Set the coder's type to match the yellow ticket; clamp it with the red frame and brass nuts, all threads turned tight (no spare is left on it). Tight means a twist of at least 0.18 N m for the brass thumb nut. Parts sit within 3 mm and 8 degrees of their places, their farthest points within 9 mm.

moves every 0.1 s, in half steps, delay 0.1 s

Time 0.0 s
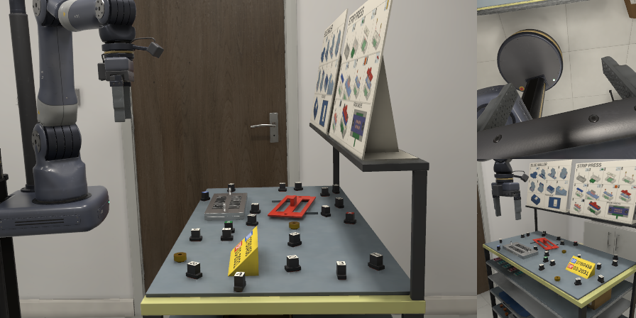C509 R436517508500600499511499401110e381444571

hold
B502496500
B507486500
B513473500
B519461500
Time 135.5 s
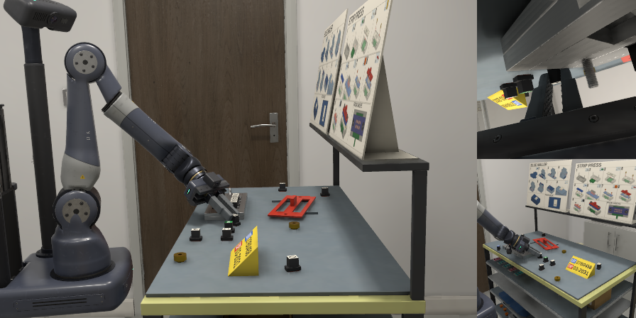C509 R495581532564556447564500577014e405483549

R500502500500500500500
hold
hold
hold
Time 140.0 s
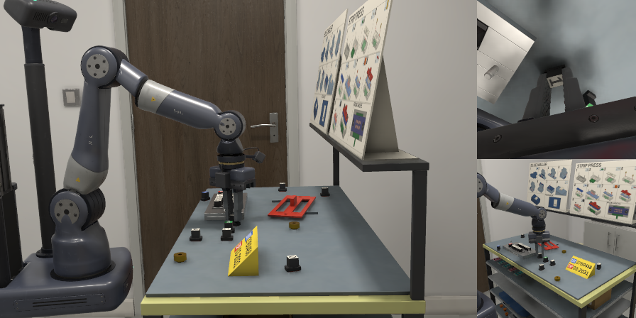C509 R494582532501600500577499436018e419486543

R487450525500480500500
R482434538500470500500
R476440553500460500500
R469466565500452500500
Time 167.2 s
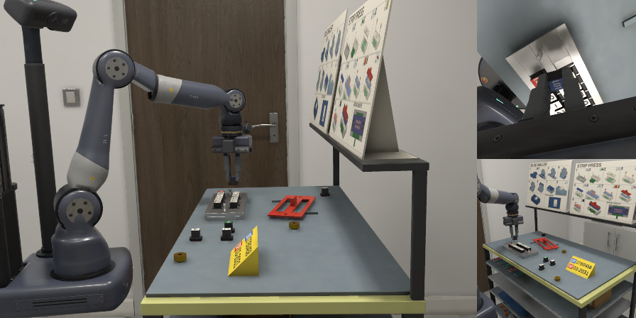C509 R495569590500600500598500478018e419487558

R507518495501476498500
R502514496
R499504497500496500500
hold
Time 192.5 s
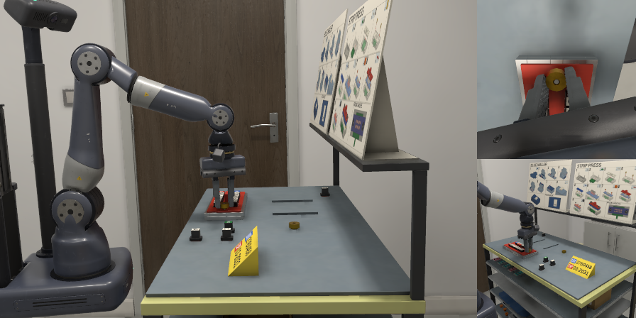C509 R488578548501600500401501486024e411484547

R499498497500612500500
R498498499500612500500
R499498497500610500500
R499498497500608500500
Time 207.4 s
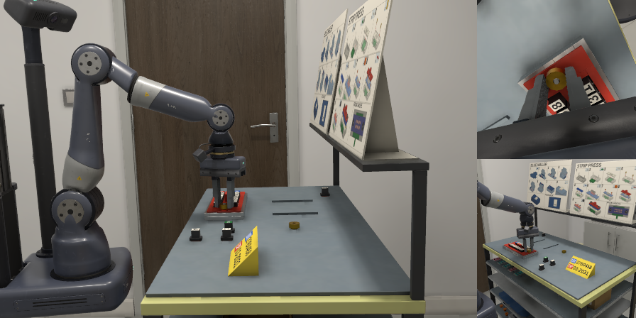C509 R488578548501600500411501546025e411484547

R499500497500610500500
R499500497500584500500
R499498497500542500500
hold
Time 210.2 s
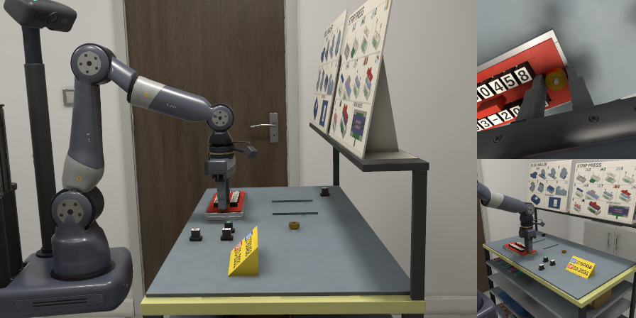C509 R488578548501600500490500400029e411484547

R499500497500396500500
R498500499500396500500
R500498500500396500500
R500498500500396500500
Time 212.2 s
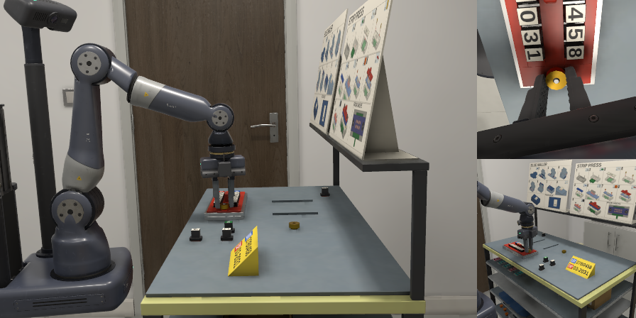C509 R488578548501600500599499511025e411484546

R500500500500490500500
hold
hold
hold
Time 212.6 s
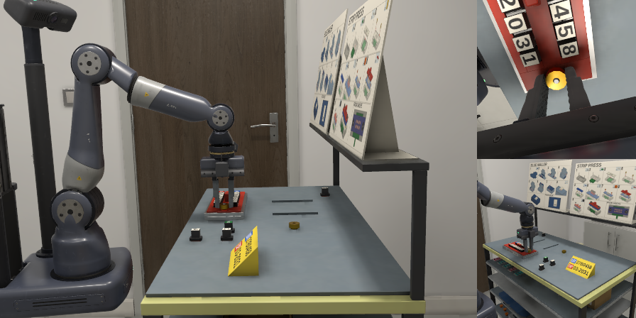C509 R488578548501600500600499500025e411484547

hold
R498500499501498498510
R498500499501500498505
R498500499500500500500
hold
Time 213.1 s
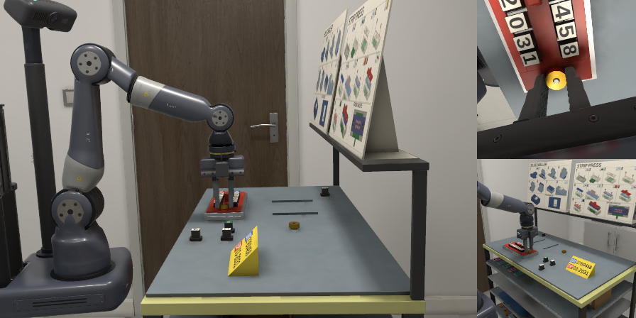C509 R488578548501600500600499500024e411484547

hold
R500498500
R501496498
R505484496
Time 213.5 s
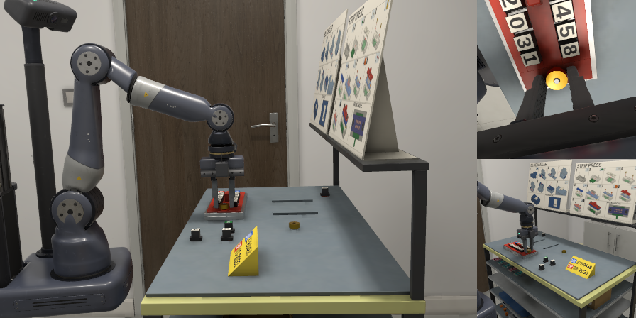C509 R488578548501600500600499501029e411484547

R513470489500502500500
R536464476500508500500
R559470464500514500500
R572480453500516500500
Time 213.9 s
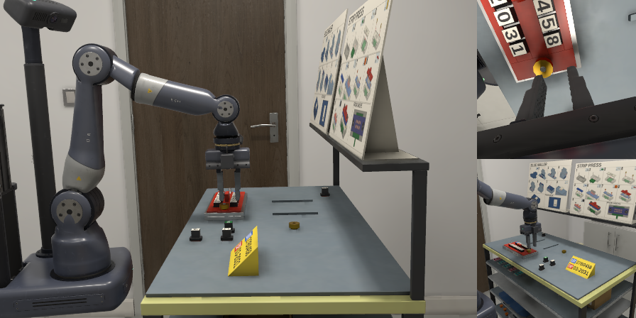C509 R494572545501600500600499496029e412485546

R575488450500516500500
R579496448500518500500
R579504448500518500500
R578512449499518497500
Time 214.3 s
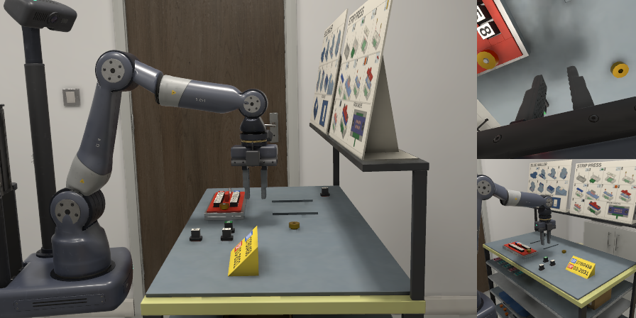C509 R510570534500600500599500484029e427489543

R577518451499518497500
R568526455500516500500
R558532461500512500500
R540530474499508497500
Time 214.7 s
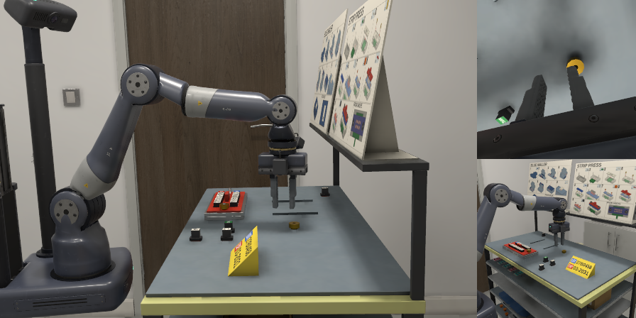C509 R526574524500600500596500471029e443498538

R521526486499504497500
R506516497
R498506499500502500500
hold
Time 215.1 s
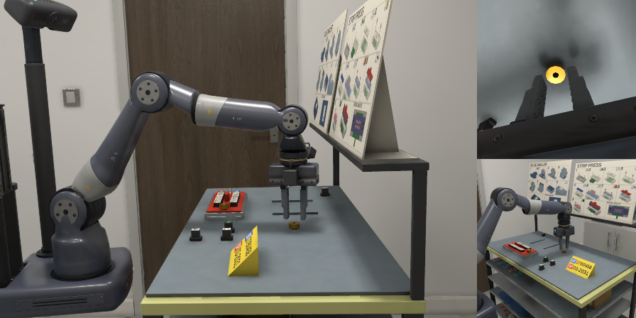C509 R531579521501600500595499469029e449502536

R498498499500500500500
hold
R498500499500500500511
R496510500
R496520500500502500500
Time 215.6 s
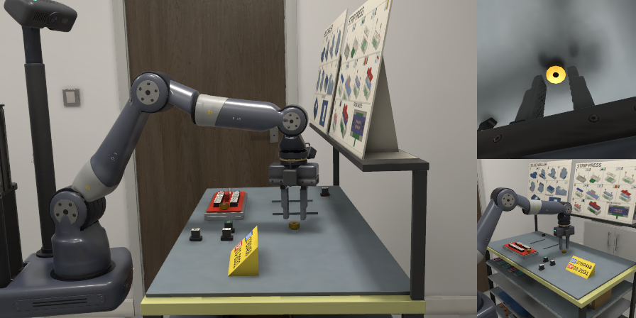C509 R531579521501600500595499468035e449503536

R498522499
R498516499
R498508499
hold
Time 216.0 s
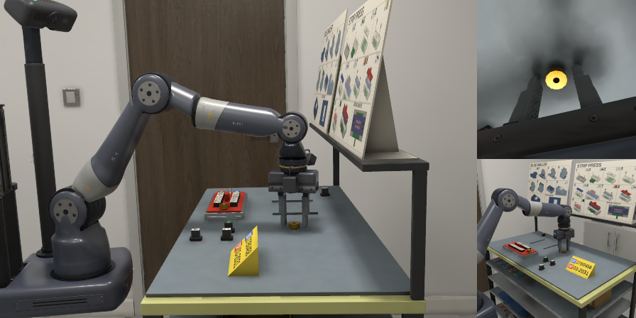C509 R530584521501600500595499467040e450503536

R498500499
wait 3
R497498501
hold
hold
R497498501500500500475
hold
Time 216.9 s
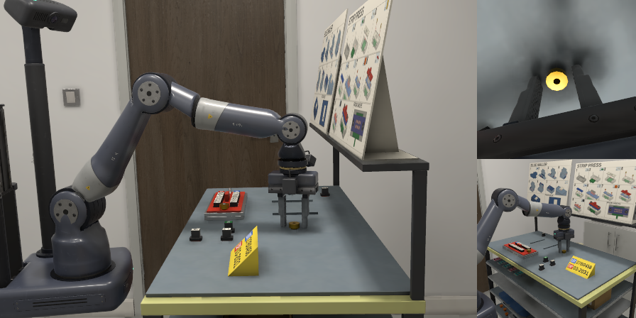C509 R530584521501600500595499467040e450503536

hold
hold
hold
hold
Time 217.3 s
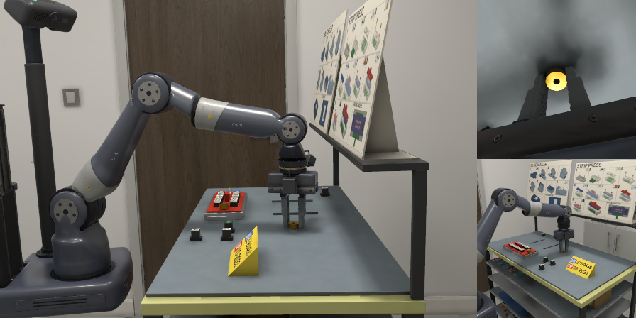C509 R530584521501600500595499467025e450503536

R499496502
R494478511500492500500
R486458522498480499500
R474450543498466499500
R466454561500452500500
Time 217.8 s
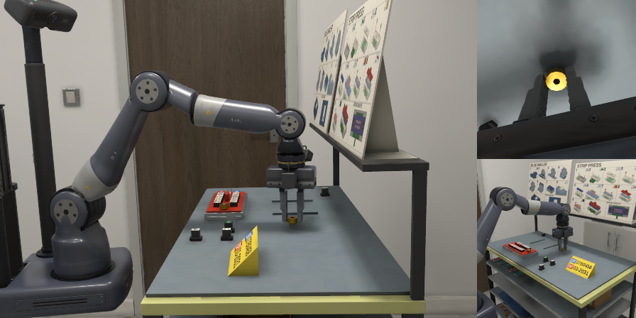C509 R529580523501600500597499474025e448501537

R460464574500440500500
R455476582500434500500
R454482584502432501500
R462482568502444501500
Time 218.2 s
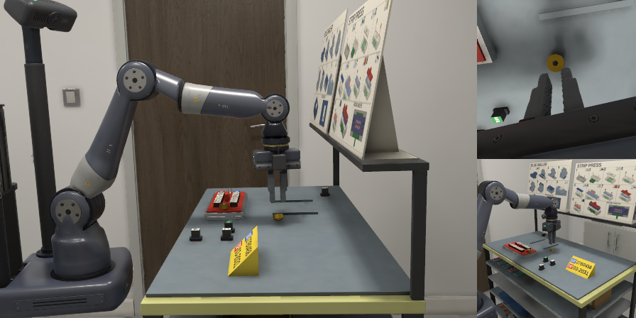C509 R521572539501600499599499516015e438494544

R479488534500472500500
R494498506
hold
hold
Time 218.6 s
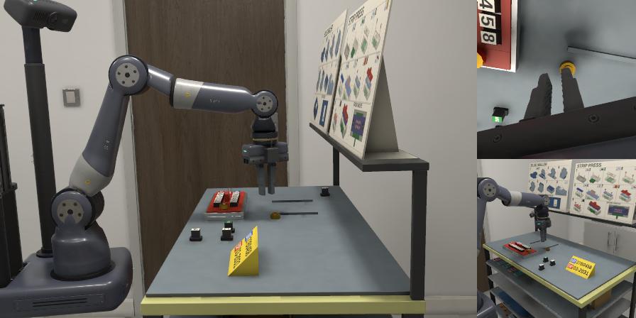C509 R516570548501600499591499541015e433492547

R498498499500500500523
hold
hold
hold
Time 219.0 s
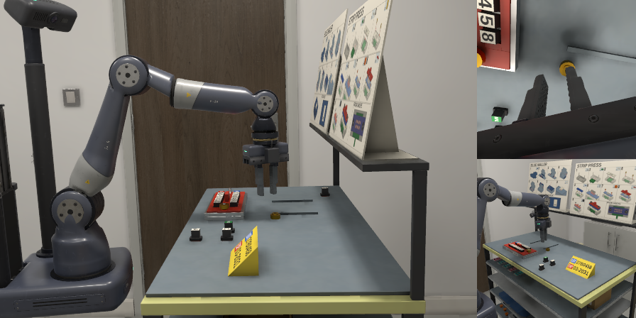C509 R516570548501600500591499541030e433492547

hold
R501500498492504498500
R506500497482508495500
R510508494468514492500
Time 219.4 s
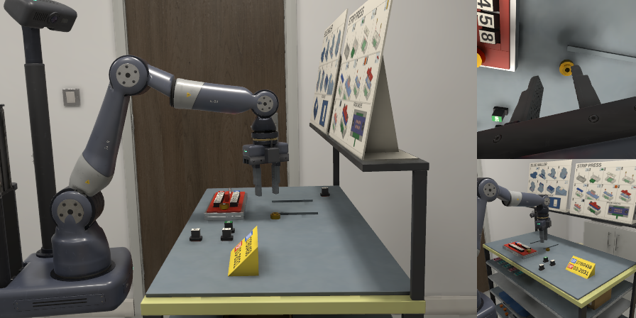C509 R516570547502600497592500540038e433492547

R511516492458518489500
R513522493455518487500
R513524493456518485500
R512524495466514488500
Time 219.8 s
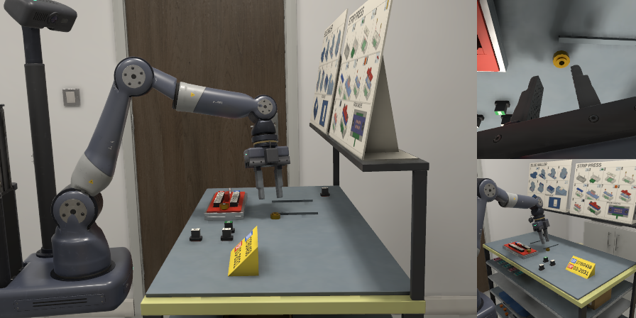C509 R519573546507595469596502528038e435493552

R507522495478510490500
R503514495488506493500
R499504497
hold
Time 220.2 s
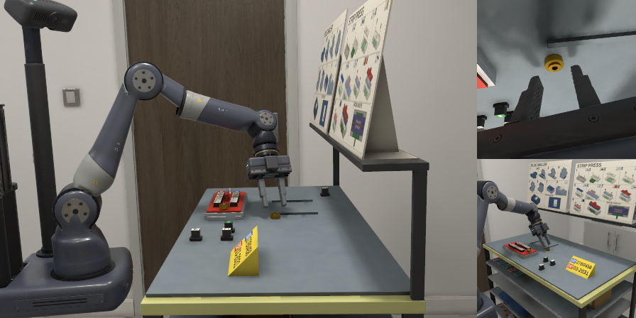C509 R521578545511587451598499520038e439495557

hold
R498510499502498501500
R496522498
R496524498
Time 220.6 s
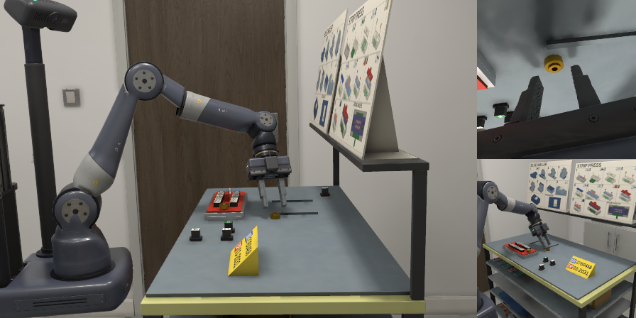C509 R521579545511587451598499520038e439496557

R498518499
R500510500
hold
hold
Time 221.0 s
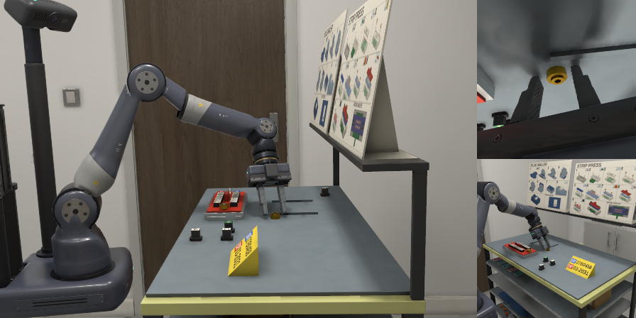C509 R521583545511587452598499520038e440496557

hold
R497498496485500499500
R498496495471500495500
R499498497465500492500
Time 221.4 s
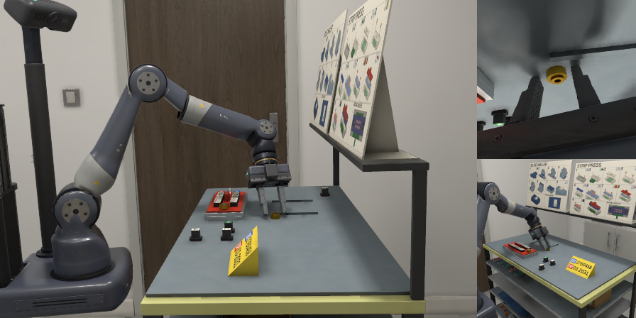C509 R521583545511583445598500520038e441497558

R499496497468500492500
R499496497480500496500
hold
hold
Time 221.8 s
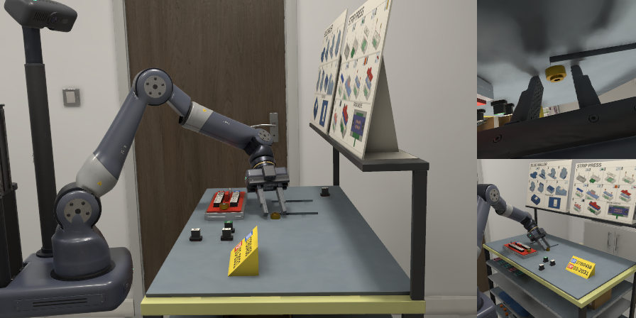C509 R521583545515571431598500520038e443499563

hold
hold
R498500499500500500477
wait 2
R498498499
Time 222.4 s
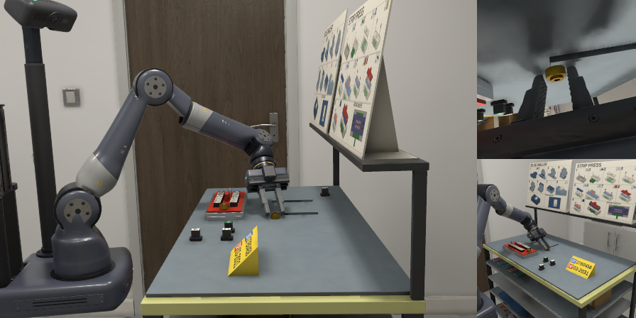C509 R521583545515571431598500520026e443499563

hold
hold
R499496497
R497476496509500500500
R497456494520500504500
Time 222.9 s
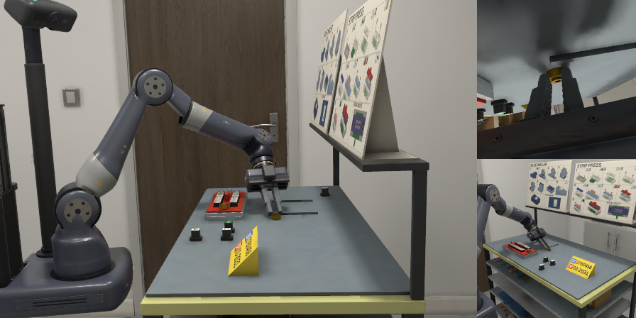C509 R521582545514571431598500520015e443499563

R491448491537500507500
R491454488552500510500
R490468485560500512500
R489486487563500514500
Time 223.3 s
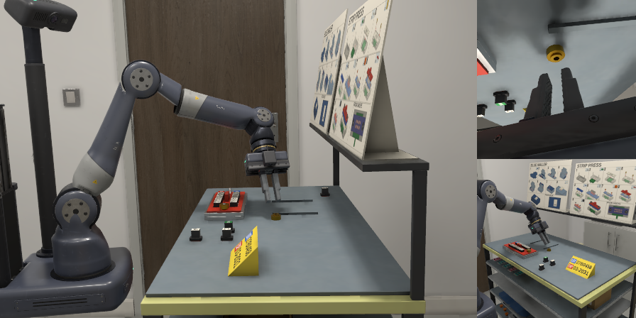C509 R520573543511586451598499520015e436494555

R489494487565500515500
R489494487566500513500
R489498487567500512500
R489500487566500513500
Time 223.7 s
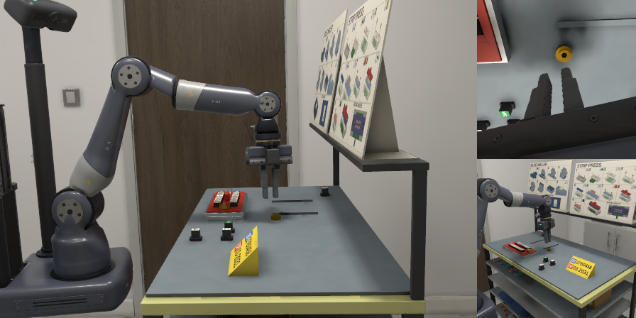C509 R518571540501600496598500520015e435493545

R489502487567500514500
R491506488566500513500
R491518488561500513500
R490532490553500511500
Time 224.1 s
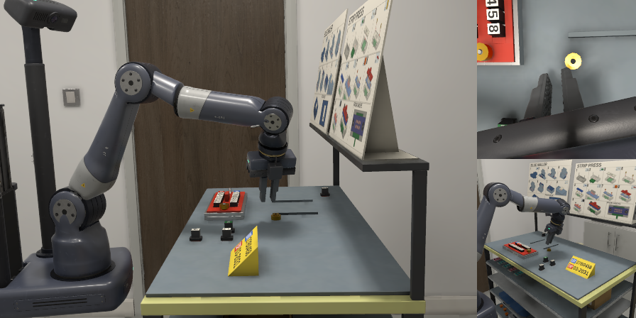C509 R515572537491590544598499521015e442498533

R492536493537500507500
R495534497522500505500
R496520500510500503500
hold
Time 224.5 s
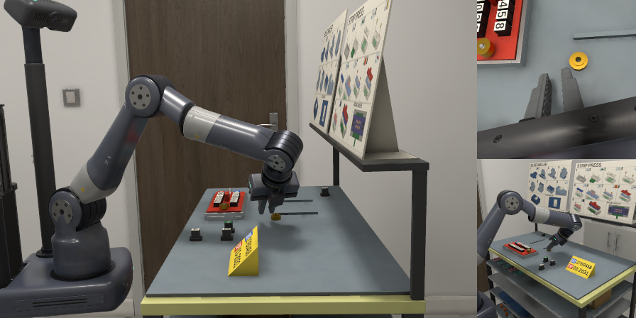C509 R514579536486572568598499521015e449505524

R498498499
hold
R498498499500500500523
hold
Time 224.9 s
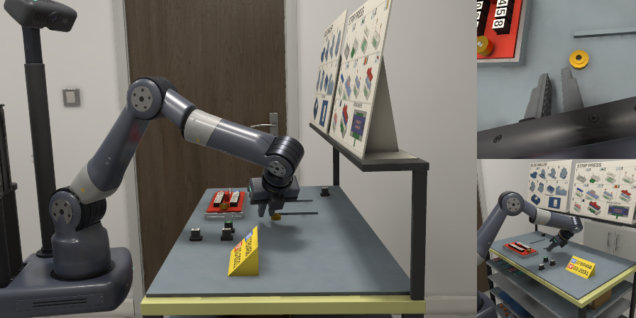C509 R514580536486571569598500521015e450506524

hold
hold
hold
hold
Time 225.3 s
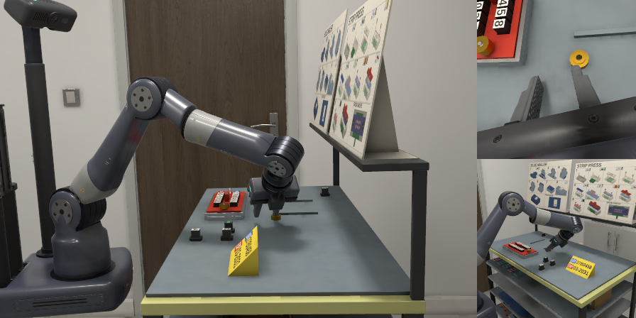C509 R514580535486571569598500521038e450506524

R501498503
R506488510500498500500
R513478518500494500500
R523478529500488500500
R530488537500486500500
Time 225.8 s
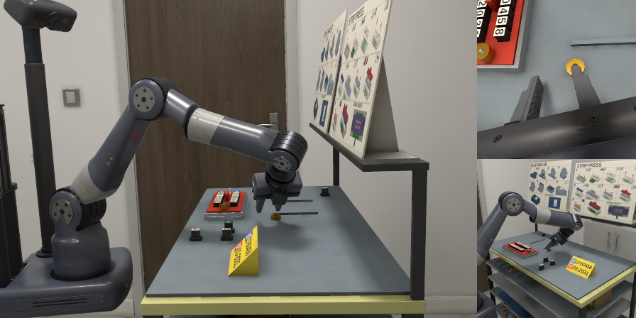C509 R516577538484571568597500524038e451506525

R522504530500490500500
R511512517500494500500
R503510506
hold
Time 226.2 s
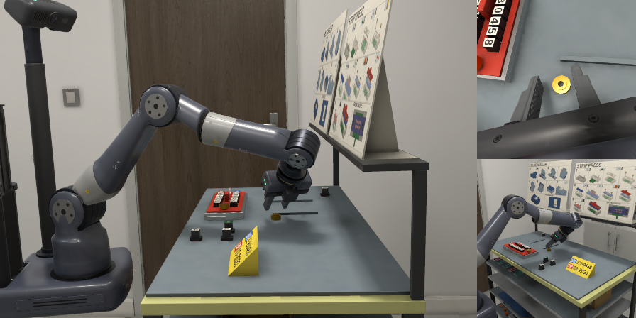C509 R521578544478571567595500531038e456510527

hold
R498512499501504498500
R498524499501506498500
R497524501
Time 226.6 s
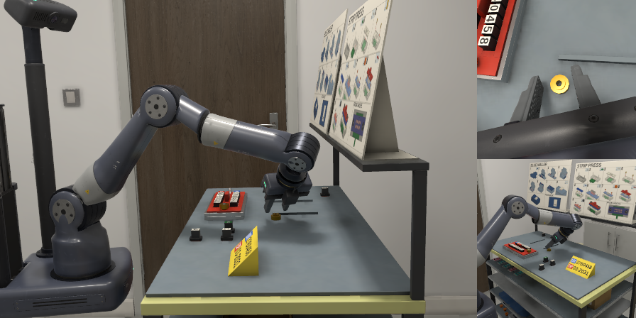C509 R521580544480571568596499529038e456511527

R497518501
R497510501
hold
hold
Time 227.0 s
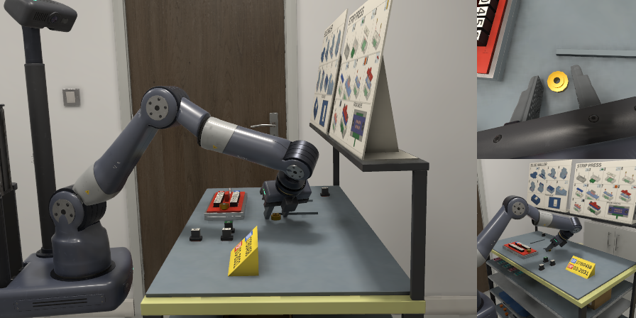C509 R521583544481571568596499528038e457511527

hold
R498498499500500500477
hold
hold
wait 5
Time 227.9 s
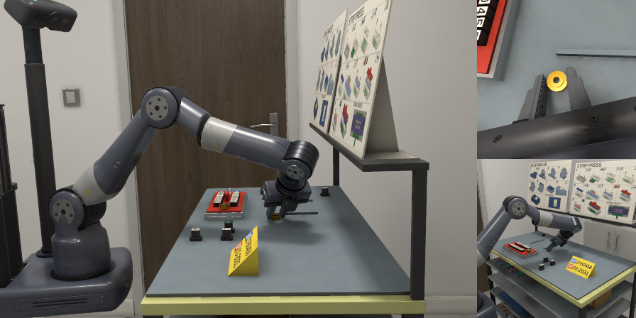C509 R521583544481571568596499528026e457511527

hold
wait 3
R498474499491502504500
R497452496477506508500
R496446495461510513500
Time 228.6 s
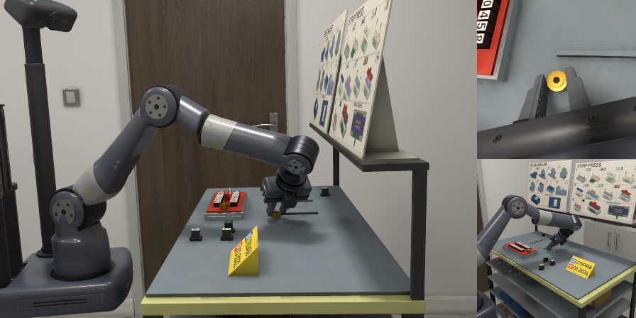C509 R521580543480574564596503527025e456511527

R495454493449514518500
R496470491440518517500
R494486490434520516500
R494494490433520514500
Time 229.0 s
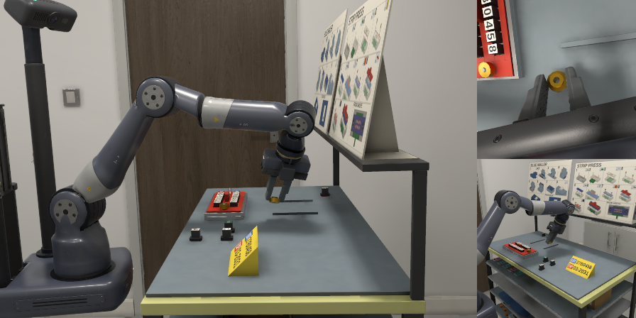C509 R520572542476591534597522510025e452505535

R495498488431522513500
R495500488432522508500
R494502490431522505500
R494502490431522501500
